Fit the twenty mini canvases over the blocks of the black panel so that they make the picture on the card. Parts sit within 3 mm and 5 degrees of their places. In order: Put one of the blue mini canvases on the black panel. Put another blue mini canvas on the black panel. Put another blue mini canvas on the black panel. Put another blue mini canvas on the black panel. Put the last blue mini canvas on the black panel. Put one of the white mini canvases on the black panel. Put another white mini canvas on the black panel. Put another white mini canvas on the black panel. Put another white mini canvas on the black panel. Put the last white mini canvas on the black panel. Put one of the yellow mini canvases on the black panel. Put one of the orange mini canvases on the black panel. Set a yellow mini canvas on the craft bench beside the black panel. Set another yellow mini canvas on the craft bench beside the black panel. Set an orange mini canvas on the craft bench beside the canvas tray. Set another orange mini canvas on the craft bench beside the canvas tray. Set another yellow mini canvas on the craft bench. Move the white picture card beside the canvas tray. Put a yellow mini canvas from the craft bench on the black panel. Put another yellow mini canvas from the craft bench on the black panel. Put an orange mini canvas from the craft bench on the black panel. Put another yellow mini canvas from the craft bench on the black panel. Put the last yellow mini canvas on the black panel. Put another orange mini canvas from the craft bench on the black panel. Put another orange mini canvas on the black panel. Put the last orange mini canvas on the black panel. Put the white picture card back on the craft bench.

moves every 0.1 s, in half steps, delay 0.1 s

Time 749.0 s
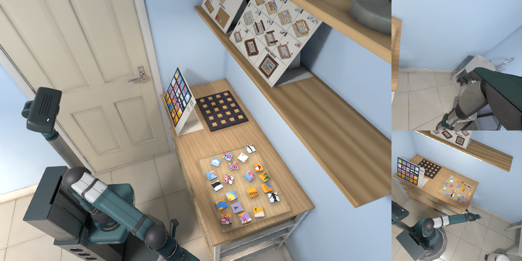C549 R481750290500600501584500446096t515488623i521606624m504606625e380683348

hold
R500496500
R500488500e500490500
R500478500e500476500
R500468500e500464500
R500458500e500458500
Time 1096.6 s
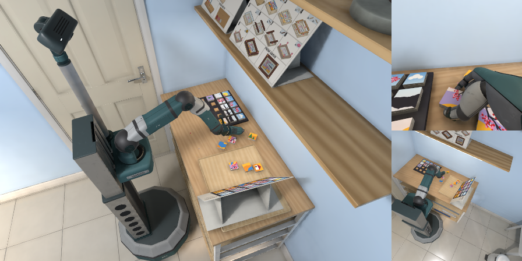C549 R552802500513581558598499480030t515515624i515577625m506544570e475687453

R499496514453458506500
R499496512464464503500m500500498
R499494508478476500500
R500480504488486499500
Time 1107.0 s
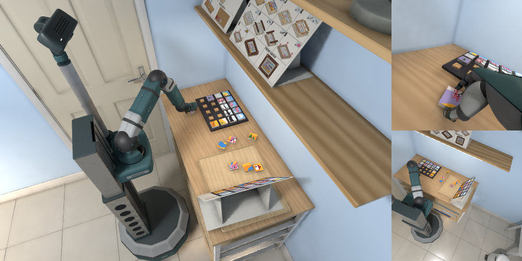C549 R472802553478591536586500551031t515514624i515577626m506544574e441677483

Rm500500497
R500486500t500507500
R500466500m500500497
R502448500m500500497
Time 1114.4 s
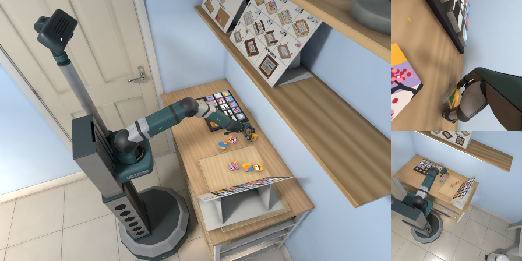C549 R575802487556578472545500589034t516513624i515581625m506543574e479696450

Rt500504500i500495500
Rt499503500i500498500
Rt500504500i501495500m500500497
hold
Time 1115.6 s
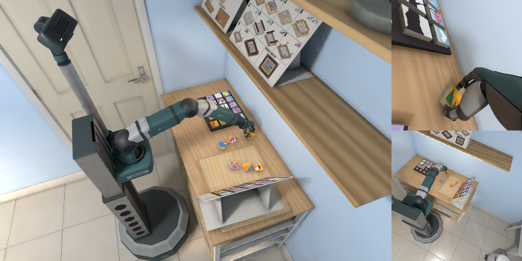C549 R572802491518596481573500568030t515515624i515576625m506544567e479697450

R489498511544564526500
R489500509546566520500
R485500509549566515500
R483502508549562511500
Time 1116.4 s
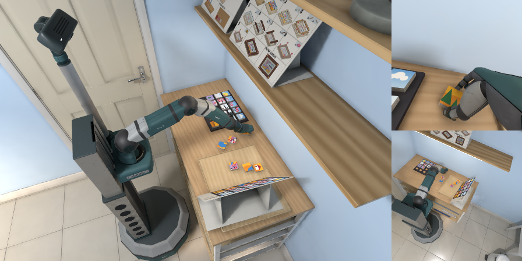C549 R566802497505590544599500488030t515515625i515576625m506544567e478693450

R481506510543530492500
R485506509535520491500
R491498505523512494500
R496488504510506497500
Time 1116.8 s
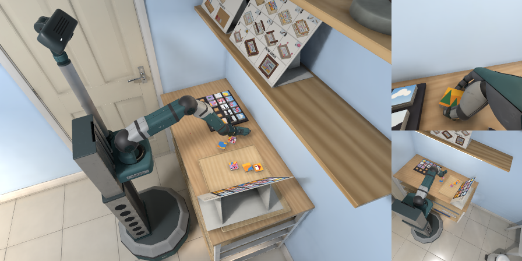C549 R563802500520574565595500470029t515515625i515576625m506544567e478693451

R498460502504502498500
R498438502
R489442513500496500500
R475466530498492502500
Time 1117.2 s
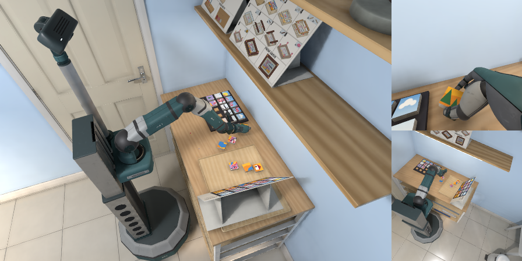C549 R562793500522571567595500468029t515516625i515576625m506544567e476688451

R450486560496486504500
R430494584496480504500
R414498598494476503500
R410500604494476503500
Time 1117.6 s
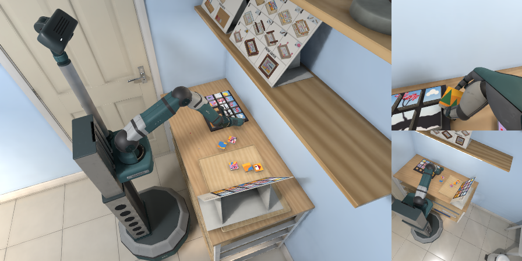C549 R551790513514573566598501479029t515516625i515576625m506544567e472682455

R407500608496474504500
R407498610496474502500
R407498610494474501500
R407498610494474503500
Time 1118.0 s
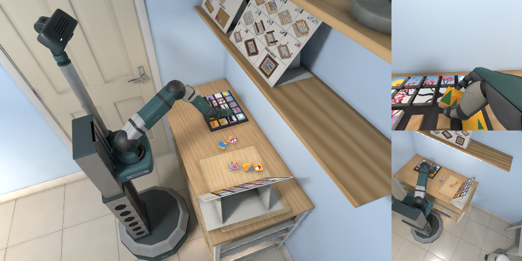C549 R532790534501576565600502497029t515516625i515576625m506544567e464680465

R405498610494474503500
R405500610494474501500
R405500610494474501500
R408500608494474501500
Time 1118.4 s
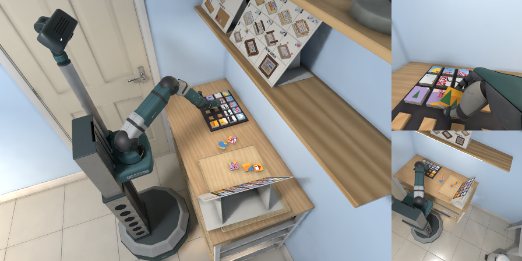C549 R513791556488579560599504515028t515516625i515576625m506544567e456681475

R415508596494478501500
R428516582496482500500
R453520554498488500500
R475518528500494500500
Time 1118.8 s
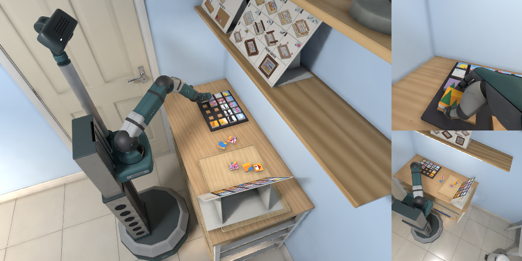C549 R497793574479581554595505529028t515517625i515575625m506544567e448686483

R489512511500498500500t500506499i500495499
hold
hold
hold
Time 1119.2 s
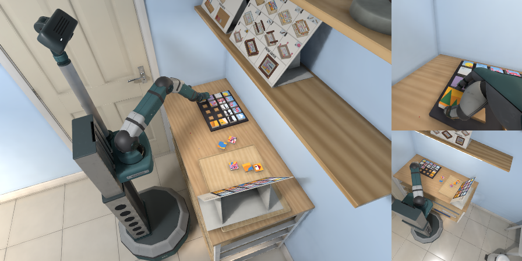C549 R495795577478581554595505531027t515517624i515575625m506544567e447689485

R504504498
R506510499
R506512499
R502512500t500504500i501496500
R500514500
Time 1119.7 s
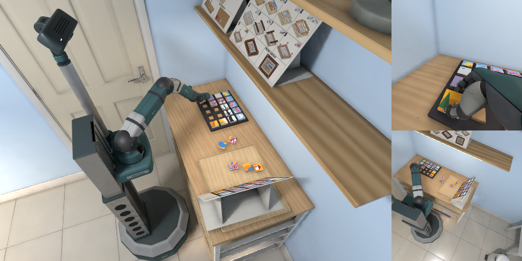C549 R495796577478581554595505531022t517521624i515571624m506544567e447690486

R498516500502500498500
R498516498506500497500t496504500i500496500
R498518496507500495500
R500520496505500494500t494503500i500496500
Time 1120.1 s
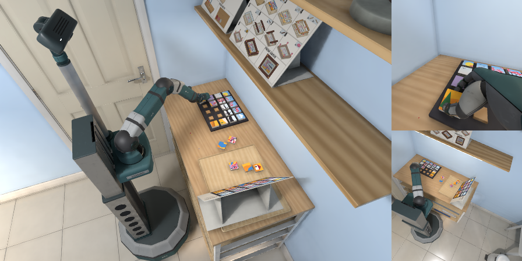C549 R495797577479580556595503531022t522521624i516572625m506544567e447691486

R502520496502500496500t493502500i500497500
R503520494t492501500i500498500m500500501
R503518494500500498500t491501500m500500502
Ri500498500m500500503
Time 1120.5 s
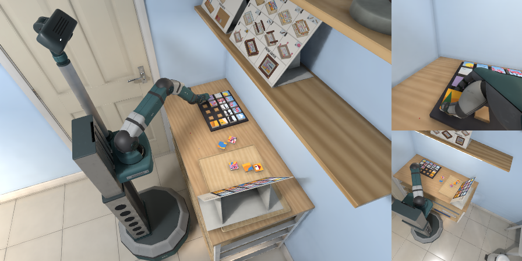C549 R495797578481579559595501531023t525520624i515573626m506544567e447692486

Rm500500503
R505512494m500500503
R504506496494498501500t493502500
R504498496492498503500m500500502
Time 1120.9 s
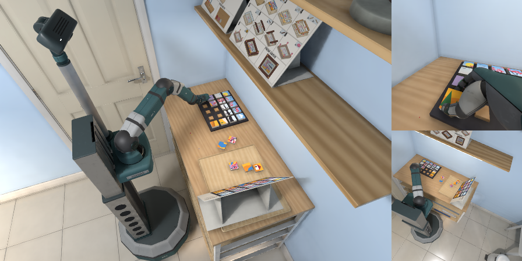C549 R494797577481578559595500531024t522519625i515573626m506543570e447692486

R504492496492500503500
R504486496492500503500
Rm500500501
R502494500
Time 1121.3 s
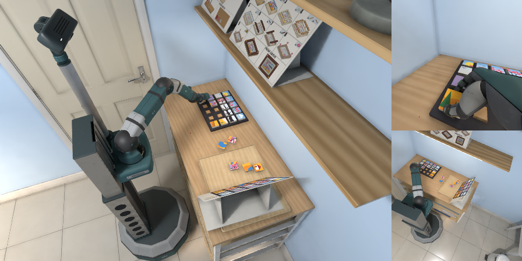C549 R495796577478581554595505531024t517519625i515573626m507543572e447690486

hold
R500500500500500500500
Rm500500501
R506500499508506503500
R510502499516512505500
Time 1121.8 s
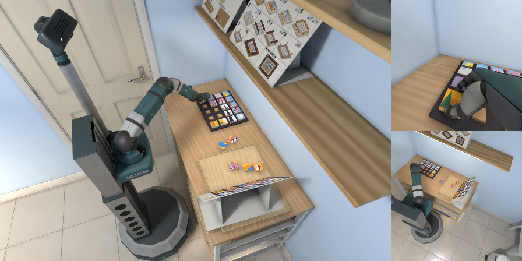C549 R495795577478581554595505531024t516519625i515573626m507543573e447690486

R508506499512510503500
R504510498506504501500
R500508500i500502500m500500501
R498506502504500498500
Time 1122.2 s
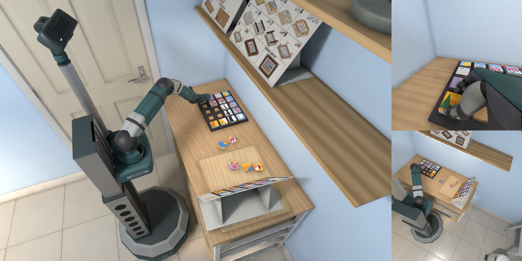C549 R496796577480577561596505526024t515518625i515571626m507543573e448691486

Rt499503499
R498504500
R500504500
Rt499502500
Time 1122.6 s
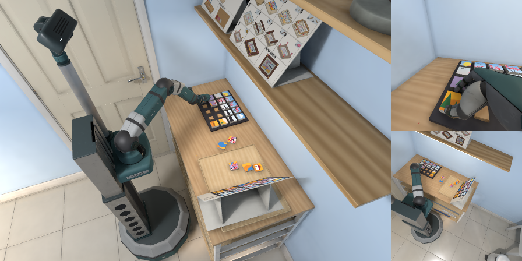C549 R496797577480576562596504526024t516520624i515574626m507543574e447692486

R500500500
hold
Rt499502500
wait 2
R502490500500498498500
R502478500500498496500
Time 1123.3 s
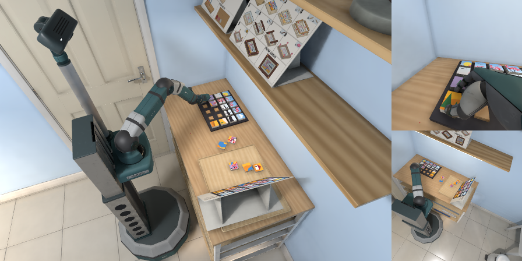C549 R495796577480576562596504526023t515520624i515574626m507543574e447691486

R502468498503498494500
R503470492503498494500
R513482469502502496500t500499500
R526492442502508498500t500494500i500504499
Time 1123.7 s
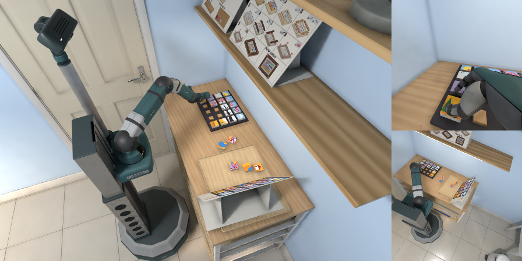C549 R496791577482576562596501527022t515522624i515574626m507543574e447687485

R541500409502514500500t500489500i500509499
R551500388502520502500
R556500375502522502500
R558502371502522500500
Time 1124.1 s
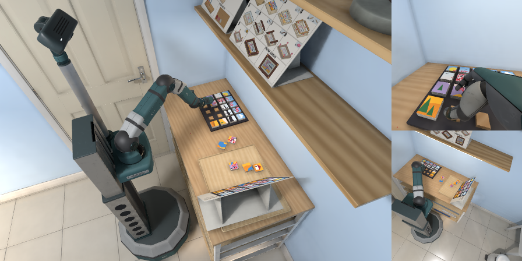C549 R504790560488575565598500518034t514513624i515581625m507543574e451681479

R558502371502524500500t501499500
R560502371502524500500
R560502371502526500500
R561500369502526500500
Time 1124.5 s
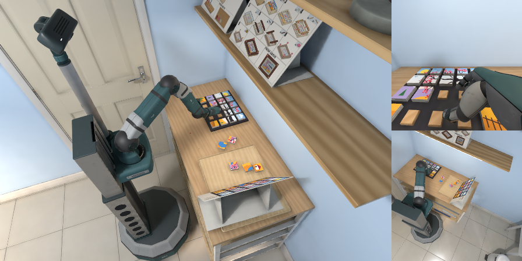C549 R516790535499574568600500502037t515511624i515583625m507543574e458676468

R559502369502526500500
R561502369502528500500
R560502371502528500500
R558504373502528498500
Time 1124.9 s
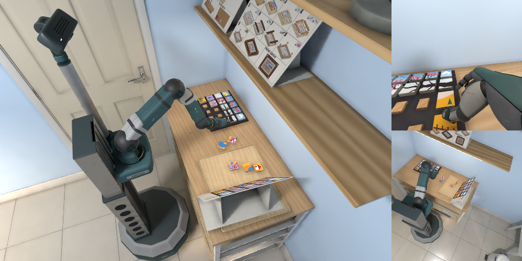C549 R528790508512572568599500483037t515510624i515583625m507543574e465673457

R553512382502526498500
R546522398502522500500
R533528431500514500500
R518526461500508500500
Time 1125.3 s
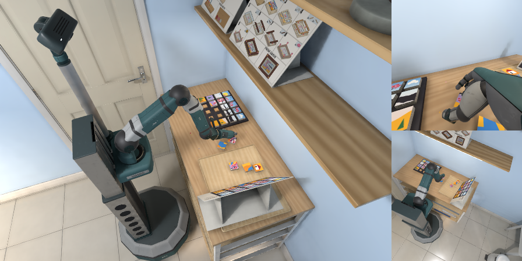C549 R539793485524571566594500466037t515510624i515583625m507543574e472675447

R508518483
hold
hold
hold
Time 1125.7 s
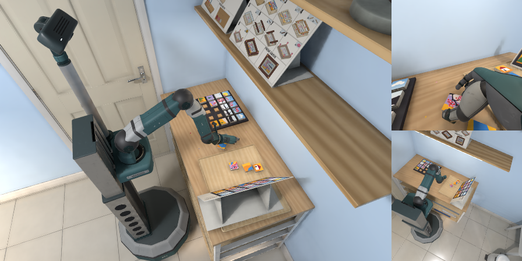C549 R541796480526571565593500462037t515510624i515583625m507543574e474678445

hold
R500510500
R500522500498498500500
R500530500
R500528498
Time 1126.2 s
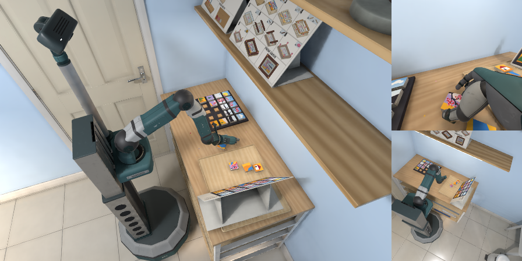C549 R542798480526571565593500463037t515510624i515583625m507543574e475679445

R500516498
R500506498498500502500
R500500500
R500500500500500500500
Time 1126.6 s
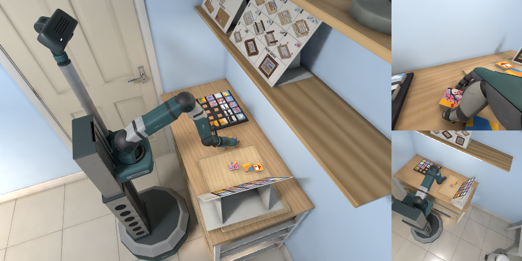C549 R542802480526572564593500463037t515510624i515583625m507543574e476682445

hold
hold
Rt500505500i500494500
hold
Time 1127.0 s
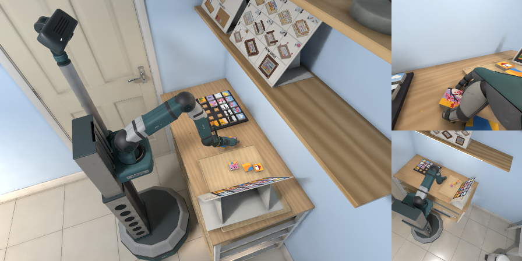C549 R542802480526572564593500463037t515510624i515583625m507543574e476683445

Rt500505500
Rt500504500i500495500
Rt500499500i500499500
Rt500504500i501496500m500500499
Ri501496500m500500497
R499498506494496501500t500506500i500495500
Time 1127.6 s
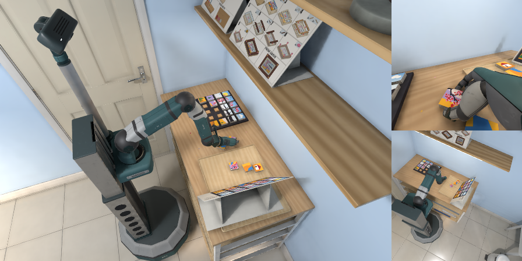C549 R542802480526572564593500463031t515514624i515577625m507543574e476683445

R499498512485490505500i500495500m500500497
R498496522473480508500t500506499m500500497
R497494530463468511500i500494499m500500497
R496494538455458510500i501494499m500500497
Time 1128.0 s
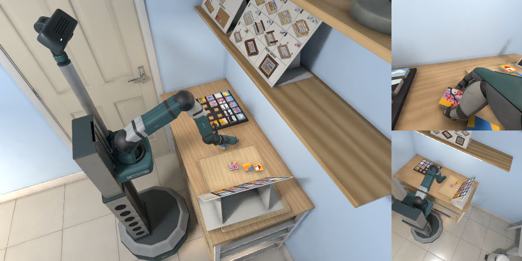C549 R541802482519579559595500470029t516516625i515577625m507543570e475680446

R496494540453452508500
R494496540454448502500
R492498539456446500500m500501499
R493498531466454497500
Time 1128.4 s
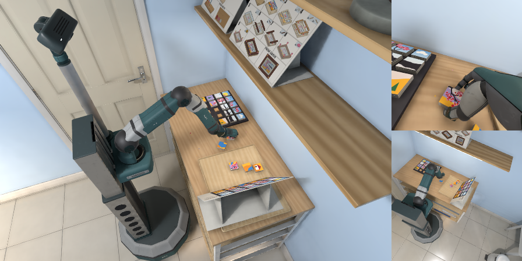C549 R540802489500594533600499502029t515515624i515576625m507543567e472677449

R496496522478468496500
R497482510488484497500
R500464504496494500500
R497446506
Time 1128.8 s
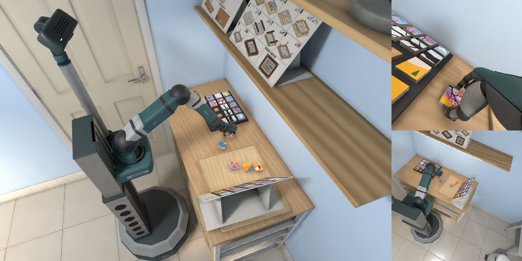C549 R538801493496599515596500527030t515515624i515576625m507544567e470676451

R495442512
R488458537504500502500
R481482569506498505500
R472496602509496507500
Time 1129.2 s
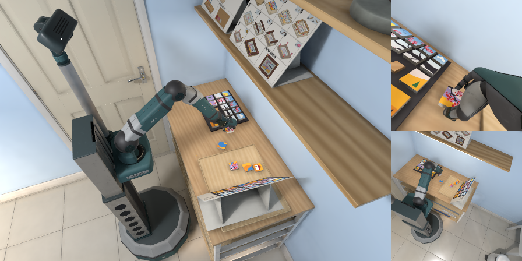C549 R537791496495599516596500527030t515515624i515576625m507544567e466669451

R465502621511496509500
R460504631513498509500
R462508627513498507500
R468516601509498507500
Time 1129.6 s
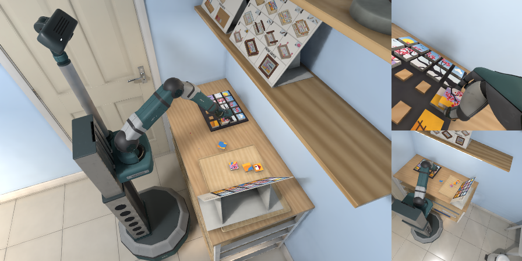C549 R531790519489597522595504530030t515515624i515576625m507544567e463673461

R477522572508498505500
R486520539
R495512516
hold
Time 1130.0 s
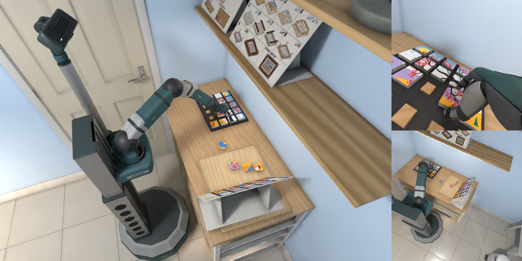C549 R526794535486595527595506531030t515515624i515576625m507544567e461680468

Rt501505500
R498500500
hold
R500500500
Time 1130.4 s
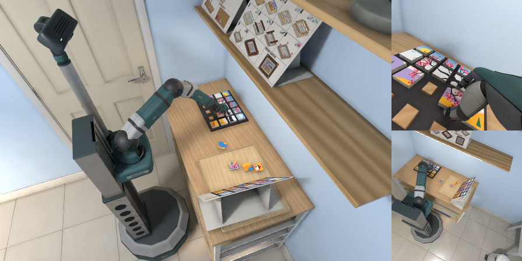C549 R525795535486595527595505531030t516515624i515576625m507544567e461680468

R502504502
R504510504
R502512504
R500512500502502500500t500505499i500496500
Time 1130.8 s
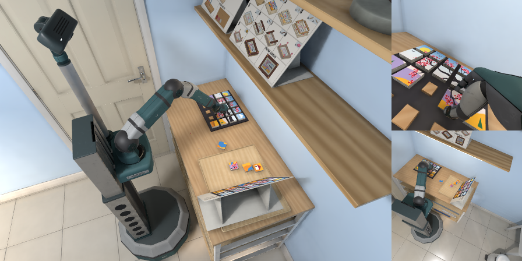C549 R526796536486595527595505531025t516518624i516572625m507544567e461681469

R498510496t499504499i500496500
R499510494502500498500
R498512496502500496500
R498514496505500494500
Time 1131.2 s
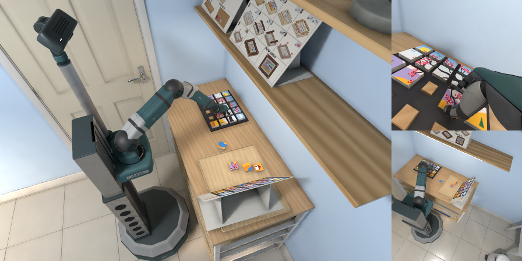C549 R526797536487595529595504530024t517519624i516572625m507544567e462682469

R498516496
R498516496502500496500i500495499
R500518496
Rt495503500
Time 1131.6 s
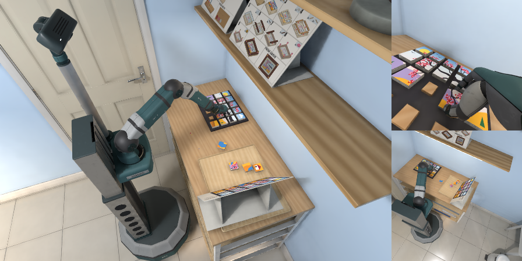C549 R526797536490594532595500530024t519519623i515573625m507544567e462682469

hold
hold
R501510494498498502500
R501502494496498504500
R502496496493500505500
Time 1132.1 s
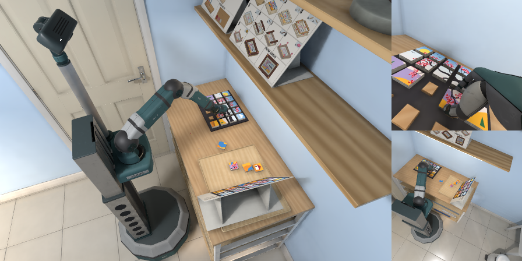C549 R525797536489595530595502530024t518520624i515573625m507544567e461682469

R502490496495500506500
R502490496
hold
R500498498t500505500i501495500
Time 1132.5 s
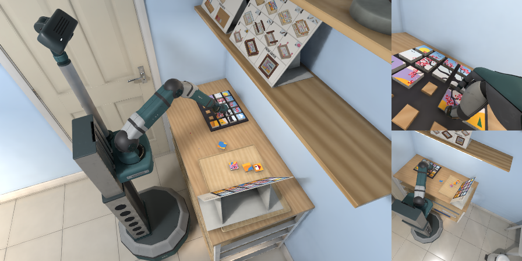C549 R526795535486595528595505530024t514519624i515572625m507544567e461681469

hold
hold
R502498502i500496499
R504498504t501503499i500498499m500500501
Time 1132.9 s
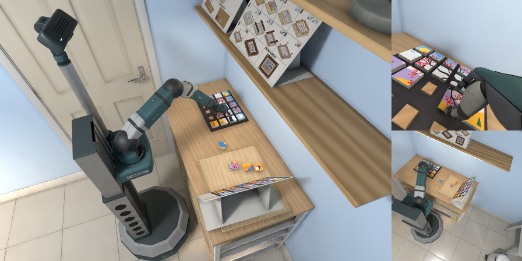C549 R526795535486595528595505530024t514519624i516571625m507544567e461680468

R506498505502502500500t502503500m500500502
R506498503t502502500i500499500m500499503
Rt502503500i500498500
R502498500t501504499i500497500m500500501
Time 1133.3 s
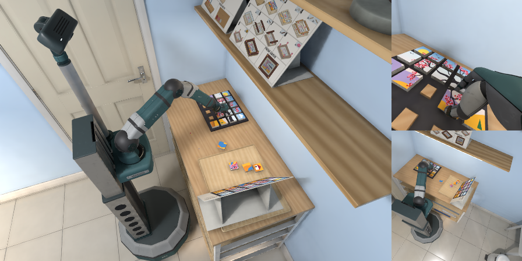C549 R527795536486595529595505529024t515518625i515572625m507544569e461681469

Ri500498500
Rt500503500
R500500500t500502500i500499500
R498500500502500498500t500501500i500499500
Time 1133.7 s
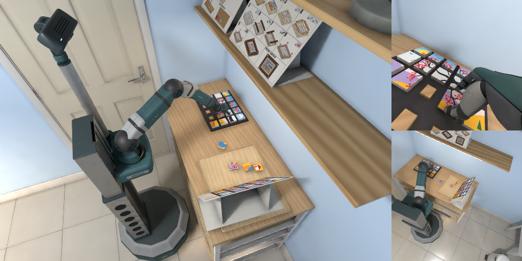C549 R527794536486595529595505529024t515519624i515572625m507544569e461681469

R498500500502498496500t500499500i500501500
R498498500503496494500t500496500i500503500
R500498500503496492500t500494500i500505500
R500492500t500491500i500509500m500500502
